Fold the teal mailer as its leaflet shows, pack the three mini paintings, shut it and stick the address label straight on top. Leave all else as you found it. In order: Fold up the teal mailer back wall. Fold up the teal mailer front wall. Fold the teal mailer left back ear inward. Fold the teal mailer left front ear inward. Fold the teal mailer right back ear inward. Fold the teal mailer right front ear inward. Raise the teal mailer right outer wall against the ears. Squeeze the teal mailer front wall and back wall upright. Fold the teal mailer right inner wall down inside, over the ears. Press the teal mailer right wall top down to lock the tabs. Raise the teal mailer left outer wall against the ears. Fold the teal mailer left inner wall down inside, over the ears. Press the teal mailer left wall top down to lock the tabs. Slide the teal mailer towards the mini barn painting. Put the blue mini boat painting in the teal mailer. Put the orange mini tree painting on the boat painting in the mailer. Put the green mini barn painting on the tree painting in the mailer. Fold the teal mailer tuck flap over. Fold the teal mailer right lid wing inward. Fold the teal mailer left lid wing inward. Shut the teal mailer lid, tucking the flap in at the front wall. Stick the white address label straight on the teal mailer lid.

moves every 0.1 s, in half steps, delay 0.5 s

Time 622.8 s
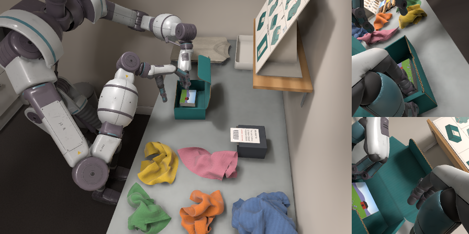C546 R489690482541589481585470543089t521491653i530600655m506601654e411696381 L497714527500600499500501600004t521455652i530432654m506430654e432680639

R517504486497460492500t500510500
R517502486499458491500t500510500
R517502486500458490500t500502500i500498500m500499500
R518502487500460490500t500511499i500492499m500495499
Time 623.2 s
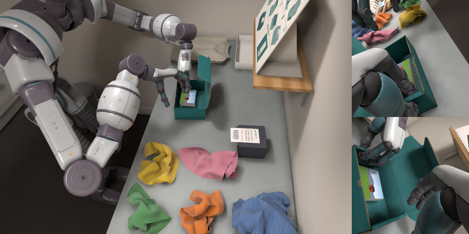C546 R490691475539590478574483565081t521498653i530599655m506600654e411684368 L497714527500600499500501600004t521455652i530432654m506430654e432680639

R518504487500460490500t500500499i500501500m499500500
R518504487499458491500t500503500m500501500
R519502486499458491500t499500500 L500514503
R519504486500458490500t500502500e497434468
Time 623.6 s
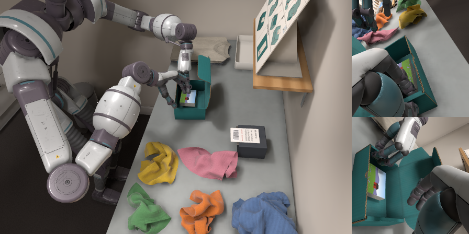C546 R493691472548587486554484583069t521510654i530599655m506599654e406674358 L497714527500600499500501600004t521455652i530432654m506430654e432680639

R518504484500458490500
R518504484499458488500
R519504486497460490500
R521504488499460491500
